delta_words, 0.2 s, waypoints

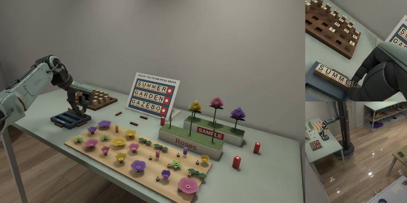R -318 397 847, 0 100 1, 61 -1 79, 2, tips 19 40 148, 21 70 150, 8 54 76, -13 51 68. Camera 445, 1 38 93, 100 -3 0

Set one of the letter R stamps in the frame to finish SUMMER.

R down 5 tipaway 0 close 2t502514496i502488496m500500500r500500500
